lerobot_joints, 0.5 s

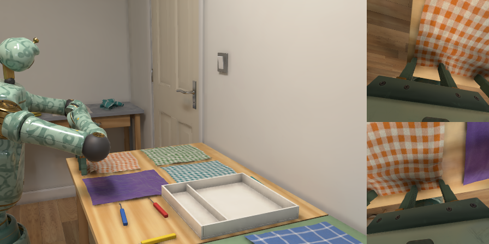R joints 89 32 -81 132 -145 123 55, 383 -96 13, 0 0 -100, 1 -100 0, 55. L joints 90 29 -82 128 -144 123 55, 392 80 13, -1 0 -100, 1 -100 0, 54. Torso joints 166. Base. Camera 199 -1601 521, 37 90 -21, 92 -38 -1
{"right_j1.pos": 89.4, "right_j2.pos": 32.1, "right_j3.pos": -81.1, "right_j4.pos": 132.2, "right_j5.pos": -144.9, "right_j6.pos": 123.2, "right_j7.pos": 54.6, "right_grip.pos": 50, "left_j1.pos": 90.4, "left_j2.pos": 28.9, "left_j3.pos": -81.8, "left_j4.pos": 128.2, "left_j5.pos": -143.5, "left_j6.pos": 122.5, "left_j7.pos": 55.4, "left_grip.pos": 49, "t1.pos": 166.2, "forward.pos": 0.0, "left.pos": 0.0, "turn_left.pos": 0.0}

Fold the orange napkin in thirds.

{"right_j1.pos": 90.4, "right_j2.pos": 32.5, "right_j3.pos": -80.0, "right_j4.pos": 132.7, "right_j5.pos": -143.5, "right_j6.pos": 124.0, "right_j7.pos": 54.4, "right_grip.pos": 50, "left_j1.pos": 91.4, "left_j2.pos": 29.1, "left_j3.pos": -81.0, "left_j4.pos": 128.7, "left_j5.pos": -142.5, "left_j6.pos": 123.4, "left_j7.pos": 55.3, "left_grip.pos": 50, "t1.pos": 166.0, "forward.pos": 0.0, "left.pos": -0.1, "turn_left.pos": 0.0}
